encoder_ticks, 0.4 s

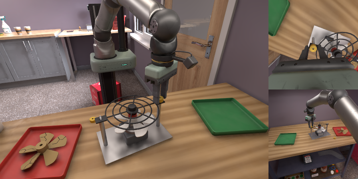R joints -8 54 4 56 -4 70 -20, 710 122 988, 0 0 -100, 53 -85 0, 33. Torso joints 561. Base. Camera 1082 -63 1258, -84 22 -50, 27 96 -3
1952,2667,2094,2687,2006,2839,1822,33,561,0,0,2048

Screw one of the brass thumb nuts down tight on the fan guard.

2010,2674,2219,2689,1898,2845,1248,33,561,0,0,2048
